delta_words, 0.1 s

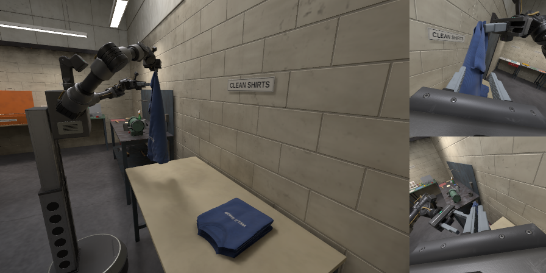R -350 -137 1395, -2 30 95, 100 1 2, 4. L -433 -39 1447, 86 0 -52, -52 0 -86, 54. Base. Camera 722, 0 24 97, 100 -2 0

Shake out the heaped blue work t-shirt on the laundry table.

R left 2 up 1 tipaway 0 open 2 L right 23 up 1 near 15 tipaway 0 B500500500
